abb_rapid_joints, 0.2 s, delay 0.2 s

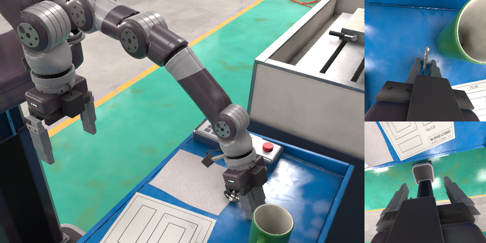R joints -15 10 24 104 0 42 15, 403 -97 1199, 0 0 -100, 0 -100 0, 94. L joints -4 89 -4 41 5 28 -9, 714 132 982, 42 -7 -90, -16 -99 1, 26. Torso joints 911. Camera 866 -413 1627, -44 67 -59, 83 55 1
T_ROB_R: MoveAbsJ [-15.2,10.5,23.7,104.1,0.0,41.7,15.2], vmax, fine, tool0;
T_ROB_R: g_MoveTo 94.0;
T_ROB_L: MoveAbsJ [-4.2,88.9,-4.1,41.5,5.0,28.4,-8.7], vmax, fine, tool0;
T_ROB_L: g_MoveTo 26.0;
Set_torso [911.4];

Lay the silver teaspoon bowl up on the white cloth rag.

T_ROB_L: MoveAbsJ [-4.2,88.9,-4.2,41.4,5.0,28.5,-8.8], vmax, fine, tool0;
T_ROB_L: g_MoveTo 0.0;
